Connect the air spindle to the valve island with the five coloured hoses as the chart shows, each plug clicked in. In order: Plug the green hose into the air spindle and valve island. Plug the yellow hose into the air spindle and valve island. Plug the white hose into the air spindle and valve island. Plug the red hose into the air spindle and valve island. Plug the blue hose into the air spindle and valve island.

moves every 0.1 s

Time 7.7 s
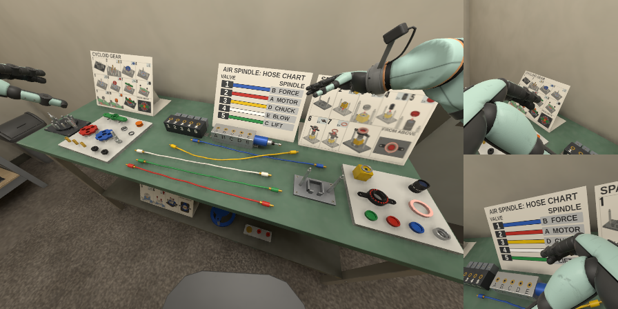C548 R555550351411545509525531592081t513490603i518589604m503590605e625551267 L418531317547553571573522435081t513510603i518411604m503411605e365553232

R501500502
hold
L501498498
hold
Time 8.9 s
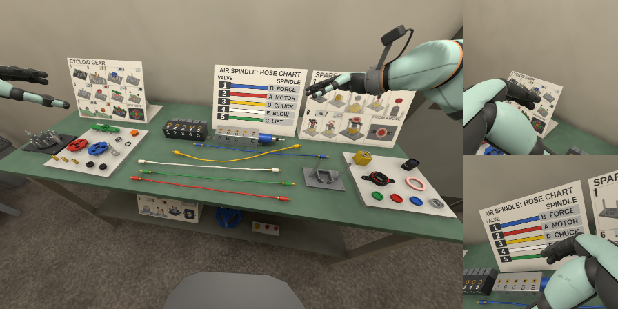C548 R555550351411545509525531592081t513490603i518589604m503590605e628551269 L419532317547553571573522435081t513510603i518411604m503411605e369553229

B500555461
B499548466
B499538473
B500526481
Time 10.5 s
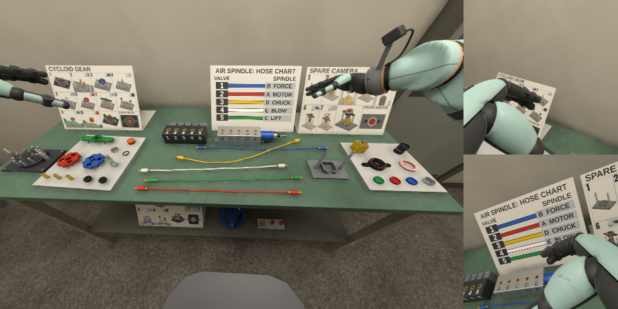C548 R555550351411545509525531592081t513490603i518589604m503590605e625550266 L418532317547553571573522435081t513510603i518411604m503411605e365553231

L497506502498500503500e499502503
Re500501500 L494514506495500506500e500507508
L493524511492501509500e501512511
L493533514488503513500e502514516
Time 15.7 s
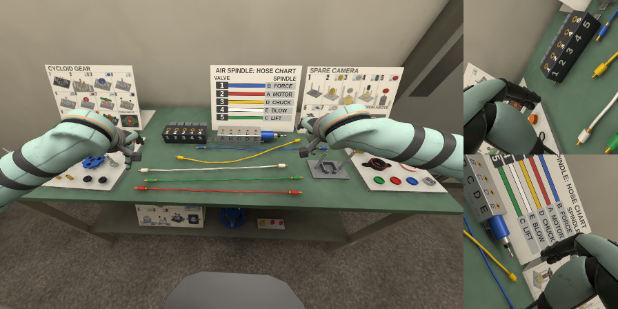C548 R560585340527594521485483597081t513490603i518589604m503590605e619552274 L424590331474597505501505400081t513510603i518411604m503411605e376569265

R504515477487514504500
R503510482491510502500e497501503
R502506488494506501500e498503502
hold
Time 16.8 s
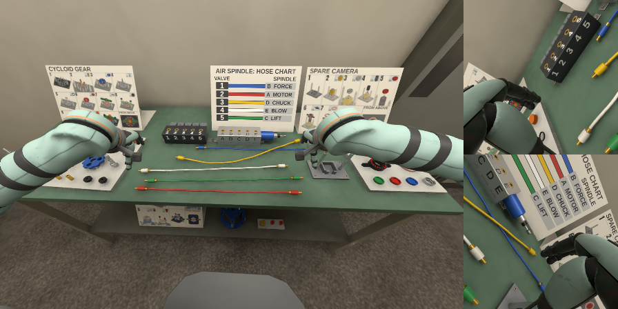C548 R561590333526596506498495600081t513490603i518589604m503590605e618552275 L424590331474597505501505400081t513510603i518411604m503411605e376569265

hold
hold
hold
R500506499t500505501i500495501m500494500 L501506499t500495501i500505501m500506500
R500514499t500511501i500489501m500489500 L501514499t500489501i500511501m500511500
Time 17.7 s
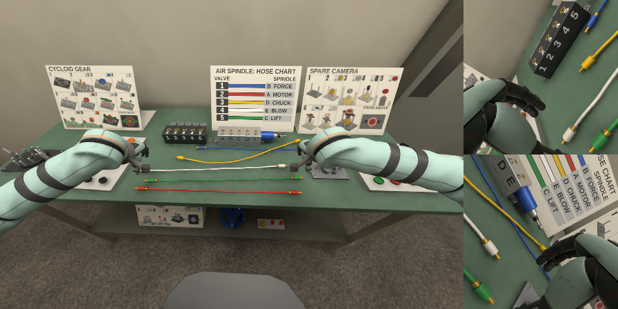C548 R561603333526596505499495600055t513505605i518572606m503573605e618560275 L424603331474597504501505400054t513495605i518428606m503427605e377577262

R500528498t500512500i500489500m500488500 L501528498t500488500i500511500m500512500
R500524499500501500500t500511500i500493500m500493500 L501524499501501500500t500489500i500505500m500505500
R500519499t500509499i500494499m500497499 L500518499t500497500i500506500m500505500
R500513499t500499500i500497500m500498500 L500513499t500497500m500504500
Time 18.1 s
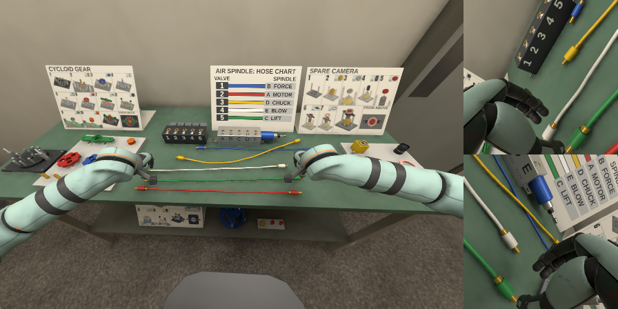C548 R561614332526596505499495600031t513518604i518561605m504562605e617567274 L424614331474596505500506400033t513483605i518438606m504437605e378583259

R500506499t500501500i500498500m500497500 L500506499t500497499i500504499m500502499
Rt501512497i500491498m500495499 Lt501486497i500509498m500505499
Rt500501500i500499500m500498500 Lt500499500i500502500m500501500
Rt500508498i500495499m500497499 Lt500493499i500505499m500503500
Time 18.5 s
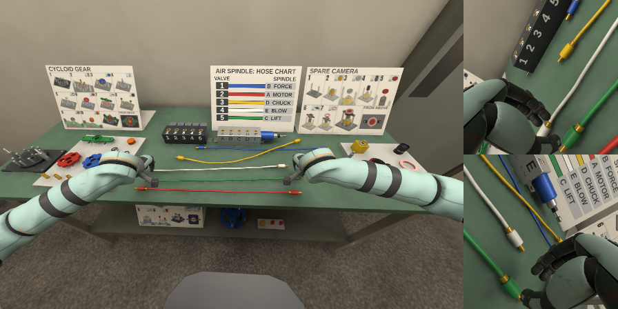C548 R561616333526596505499495600020t513525603i518555604m504558604e617568274 L424616331474596505500506400019t513475603i518445605m504442605e378584258

R500500499t499495501i500504501m500501501 L500500499t499505501i500496501m500499501
R500505501500499500500 L500506499499499500500
R500511502 L500511499
R500513502 L500514499500499500500m500499500
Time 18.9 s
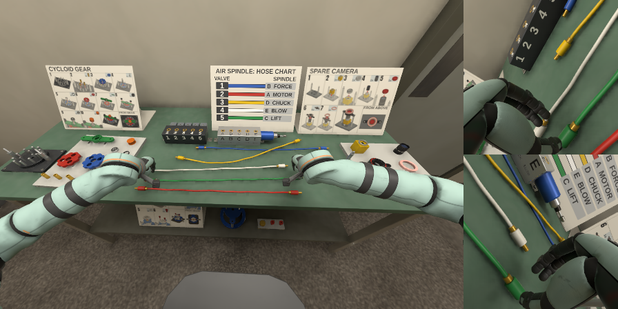C548 R561619333526596505498495600026t512521604i518559605m504559605e616570274 L424619331474597504501505400025t512479604i518442605m504442606e379586258

R500513501501499500500 L500514499
R500512499 L500511499500499501500
R500509499 L500508498
R500506499 L501506498
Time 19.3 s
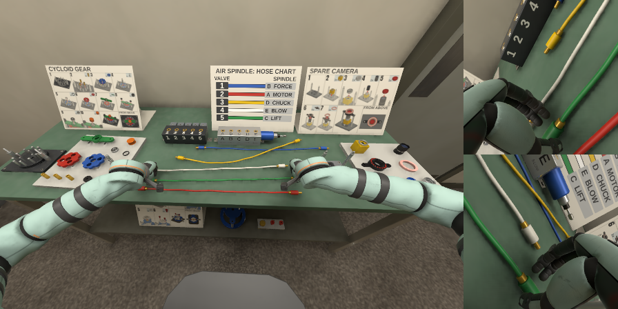C548 R561625334526596506498495600027t512520604i518559605m504559605e616573273 L424625331473596504502505400026t512480604i518441605m504441605e380589257

R500504499 L501505499
R500502499
hold
hold
Rt501504500i500495500m500495500 Lt501496500i500506500m500505500
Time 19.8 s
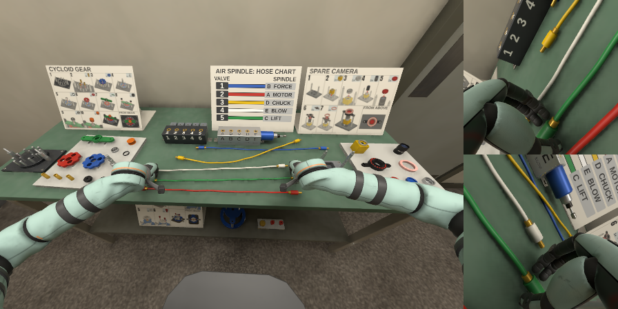C548 R561626334526596506498495600026t512520604i518559605m504559605e616574273 L424626331473596504502505400026t512480604i518441605m504441605e380590257

hold
Ri500495500m500494500 Lt501495500i500506500m500506500
Rt501504500i500495500m500494500 Li500507500m500506500
Ri500495500m500494500 Lt500497501i500507500m500506500
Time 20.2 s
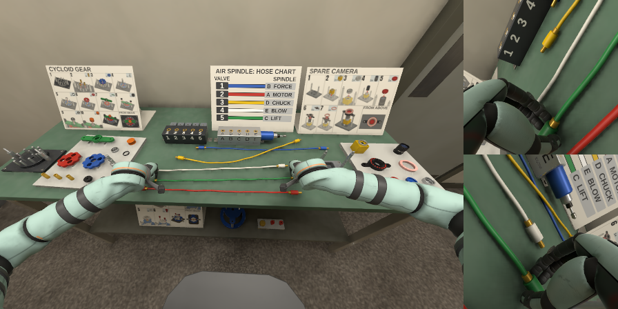C548 R561626334526596506498495600017t512523604i518553605m504552606e616574273 L424626331473596504502505400016t513475604i518447606m504448606e380590257

Rt500504501i500494500m500494500 Lt500497500i500508499m500506499
Rt500499500i500494499m500499499 Lt500501500i500509499m500501499
Ri500495500m500500499 Lt500495498i500505498m500502499
Rt501508498i500495498m500496498 Lt501486496i500509497m500504499
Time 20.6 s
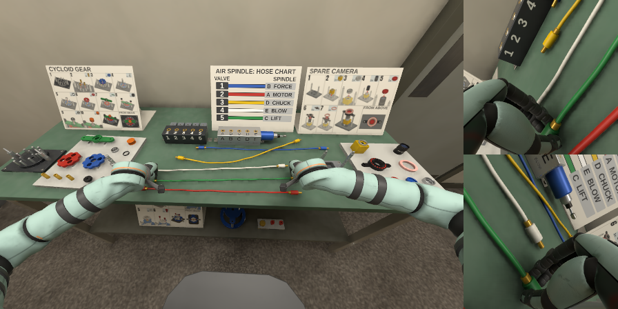C548 R561626334526596506498494600014t512523605i518549606m503550605e616574273 L424626331473596504502505400013t513477605i518452606m503451605e380590257

Rt502517496i499492497m500493498 Lt502479493i499512495m500506498
Rt503522493i499489495m500492498 Lt502479493i499513494m500506497
Rm500493497 Li499514494m500507497
Ri500487495m501492497
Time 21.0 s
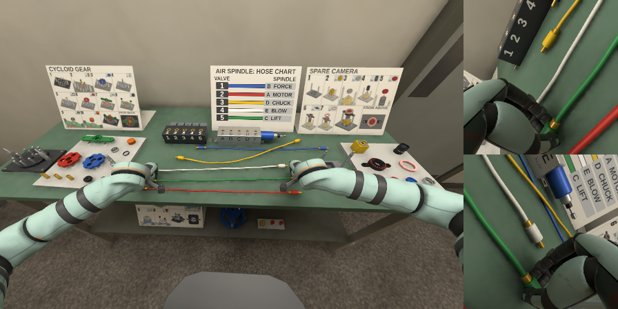C548 R561626334526596506498494600010t512526605i517549605m503548606e616574273 L424626331473596504502505400010t513474604i518451606m503451605e380590257

Rt502520493
hold
hold
R501497499498500504500 L499497499499500496500
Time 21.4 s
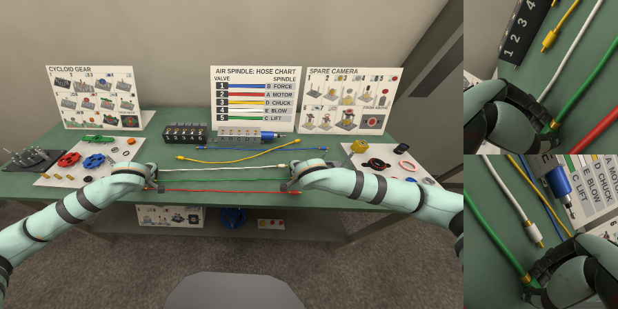C548 R561626334526596506498494600010t513526605i519548606m504548606e616574273 L424626331473596504502505400010t513474604i518452606m503451605e380590257

R501495500497500508500 L499495500497500492500
R501492500496501511500t502517494i498490496m500493497 L499492500496500489500t502483494i499511495m501506497
R501489500495502513500t502514496i498492497m500494497 L499489500496500487500t502485496i499510497m501505498
R501489500495502514500 L500488500495500485500
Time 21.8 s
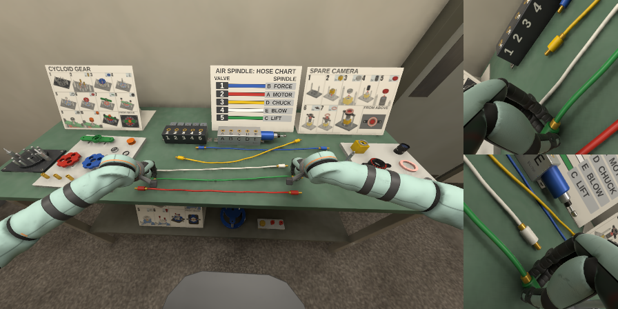C548 R561624334511599499500501600011t513525605i518548606m504548606e619571270 L424624331489599499503499400010t513474604i518451606m503451605e377586255

R499489501494503516500 L501489501495500484500
R498490503495505517500t501515495 L501490502496500484500
R498491505496506516500 L501491504496499484500
R497492505498506516500 L502491506498497484500
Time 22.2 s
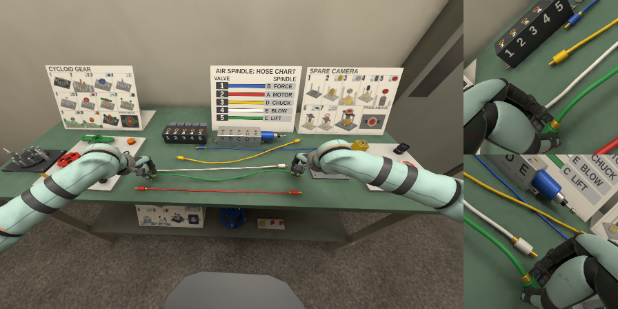C548 R559620335489599493504508600011t513525605i518548606m504548605e621568268 L425620332510599492502492400010t513474605i518451606m504451605e375583253

R495492506501507516500 L503491508501496484500
R494491509504508516500 L503491510503496484500
R493490511505508515500 L503490514504495484500
R491489514505508514500 L504489518504494485500
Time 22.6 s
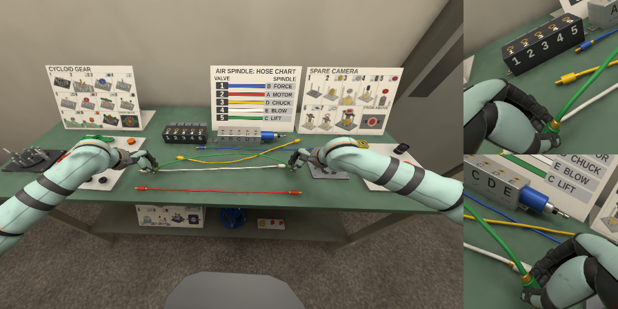C548 R555616340462593499515507599011t513525605i518549606m504548605e622570265 L427616338538592496507493400010t513474605i518451606m504451605e376585252

R490489517506508514500t501516495i499491496m500494497 L505488521505493486500t502484494i499511495m500506497
R488488520507509514500 L507487524506491486500
R486486522507510513500t501518494i499489496m500493497 L508486526506490487500t502482494i498512495e515518512
R484484523508511512500t501519494i500488496 L510485528506489487500t502480493i498513495m501507497
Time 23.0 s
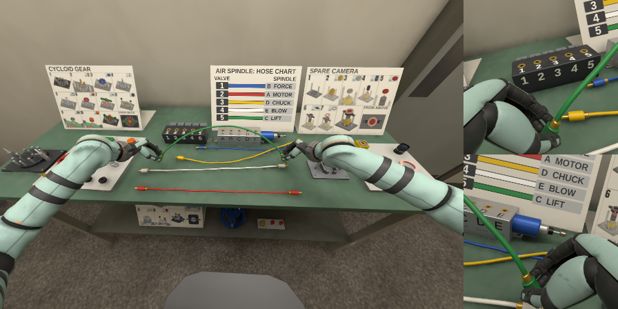C548 R549611349445582513527503596010t513525605i517549605m504548605e619576267 L431610349556582509518498402010t513474605i518452606m503452605e381591256

R482484523508512512500t501520493m500492497e483517513 L512484529506489488500
R480483523508512511500i500488495 L514483528506488488500
R477482521507512511500m500492496 L516483526506487488500
R474482520506513511500 L519482524505487489500
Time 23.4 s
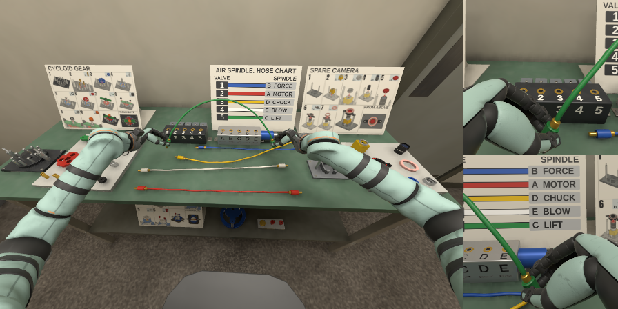C548 R542604359436571530541499591010t513526605i518548606m503548606e611583273 L436604361567571523533500406010t513474604i517451606m504452605e389597263

R471483520506513511500 L522482523505487489500
R469485521506514510500 L525484523504486489500
R468488522506514510500 L526488523504486489500
R468491522506514510500 L528491522504486490500
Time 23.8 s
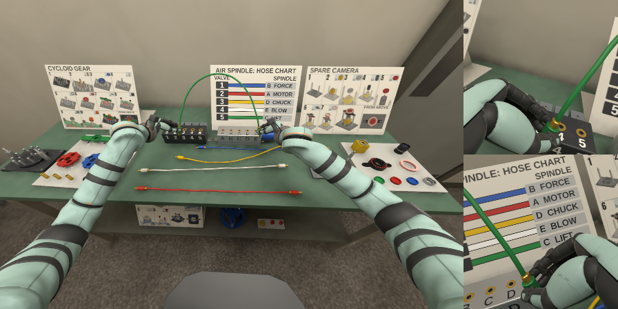C548 R527597371433555550561501579010t513525605i518548605m503547605e594592280 L447597374571555543553498415010t513474605i517451606m504452605e402603272

R468493522507514510500e452511515 L529493521505486490500
R470495523508514509500 L529495522506486490500
R473497524509513508500e450507509 L527497523507486491500
R480502522510510507500e456508503 L522502520509489493500
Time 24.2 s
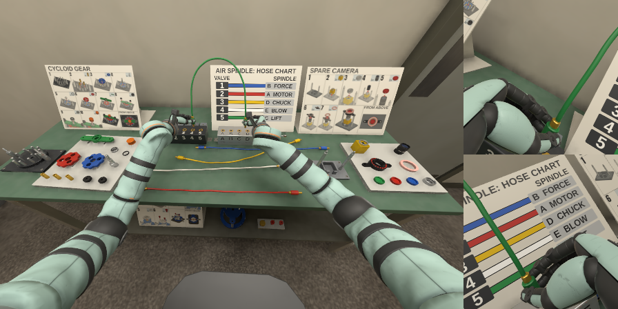C548 R514595383438540568575503566010t513525605i518548605m503547605e573597286 L459595385568540561569494427010t513474605i517451606m504452605e421608278

R487507518511507505500 L515507516510493494500
R493509511510504502500 L508509511509495496500
R497508505508502501500 L504508505507497498500
R500504501505501500500t500517494i499490496 L502504501505499500500
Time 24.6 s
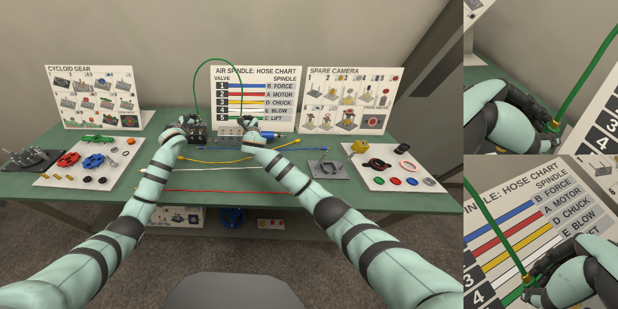C548 R510599389441527577579499561010t513525605i518548605m503547605e564599285 L463599391565527571574498432010t513474605i517451606m504452605e430611277

Rt500514495i499492497m501494497 Lt501486495i500510496m500505497
Rt500515495
hold
R500498499 Li499509497
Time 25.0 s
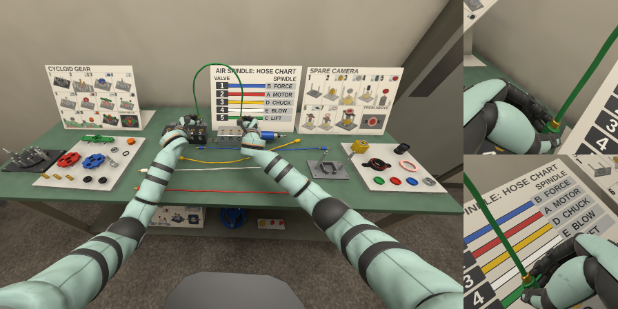C548 R510599389442526577579497561011t513525605i518548605m503547605e564599285 L463599391565526571574500432010t513475604i518452606m504452605e430611277

hold
hold
hold
hold
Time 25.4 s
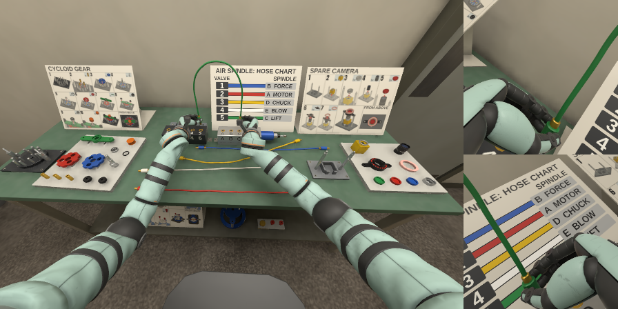C548 R510599389442526577579497561010t513525604i518548605m503547605e564599285 L463599391565526571574500432010t513474604i518451606m504452605e430611277

hold
R500502497499500499500 L500502497499500501500
R499506496499500498500 L499506495498500502500
R499508496499500497500 L499508495
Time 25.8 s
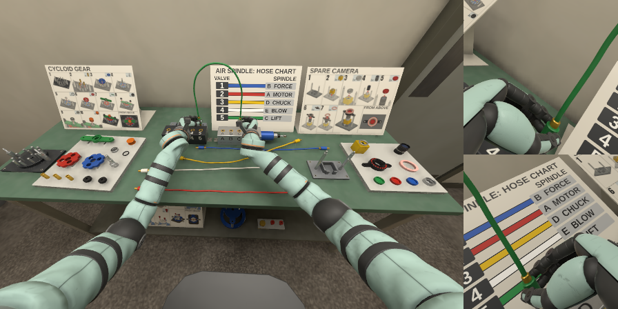C548 R510601389442527577579497561010t513525604i518548605m503547605e563600285 L463601391565528571574500433010t513474604i518451606m504452605e430612276

R499508497498500497500 L499508497499500502500
R500507498498500498500 L500507498
R501506499 L500506499
R501505499 L500505499
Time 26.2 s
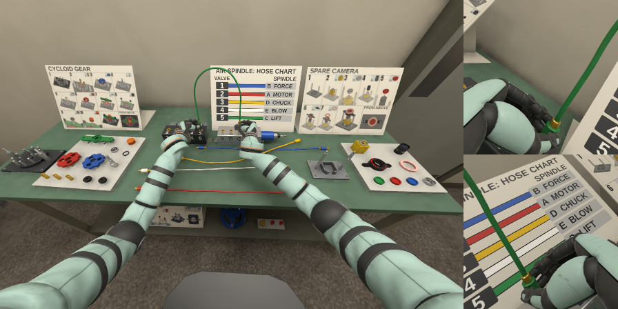C548 R510605388443531576579496561010t513525604i518548605m503547605e563600284 L462605390564530571574501433010t513474604i518451606m504452605e430612275

R500504499 L501504499
R500503499 L501504499
R501503499 L500503499
hold
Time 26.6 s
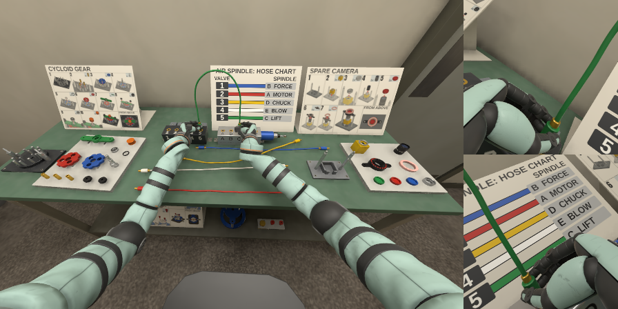C548 R510607389443531576579496561010t513525604i518548605m503548605e562601284 L462607390564530571574501433010t513474604i518451606m504451605e430613275

Rt500517495i499491497m501492497 L501500499t501484495i499511495m500506497
Rt500519494i499490496m501492496 Lt502482494i499513495m500507497
Rt500520493i499488495m500491495 Lt502480494m500508497
R500499499 Lt502480493i499513495
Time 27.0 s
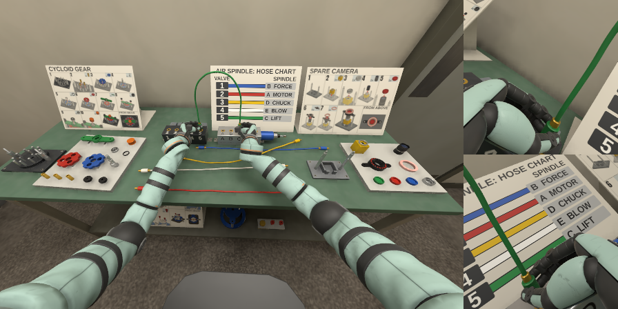C548 R510607389443531576579496561010t513526605i518548605m504548605e562601284 L462607390564530571574501433010t514474604i518451606m504451605e430613275

hold
Lt501481493i498514494
hold
R500501499t502528488i498483493m501489494 L501501499t502473488i498519491m500511494
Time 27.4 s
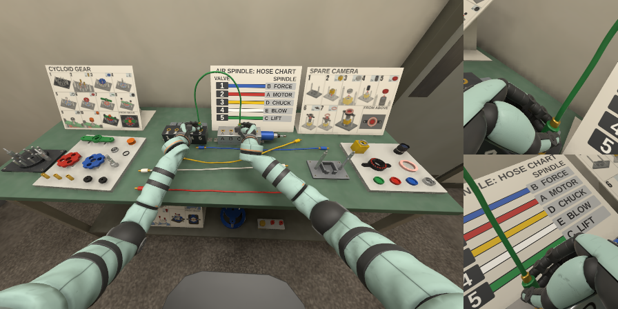C548 R510607389443531576579496561010t513525605i518548605m503547605e562601284 L462607390564530571574501433010t514474604i517451606m504451605e430613275

R500503500t502531485i498481491m502487493 L501503499t503470486i499522490m500512494
R500505500t502532485 L501505500
R499506500t502531485 L501507500t503469485m500512494
R499506501m496489494 L502507501
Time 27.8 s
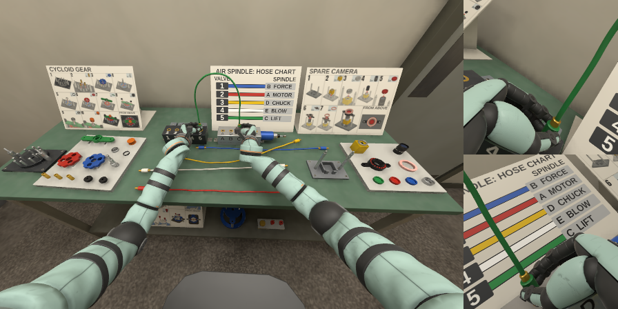C548 R510609389443531576579496561009t514526605i518547605m508547605e562601284 L462609391564530571574501433009t514473604i519451606m504451605e431613275

hold
hold
Rm501487493
hold
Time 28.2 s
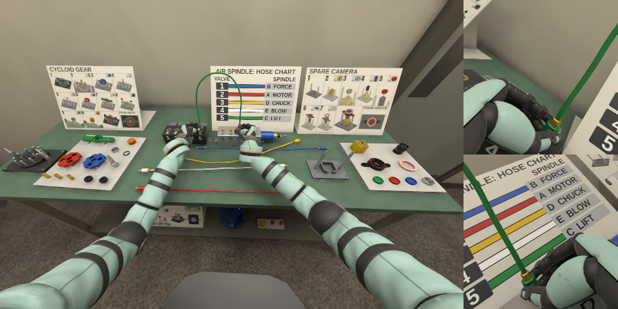C548 R510609390443530576579495561009t514527604i517549605m504548605e562601285 L462609391564529571574501433009t514473604i519451606m503451605e431613276

hold
Rt499530485i499480490m498488494
hold
R500502500 L501504499
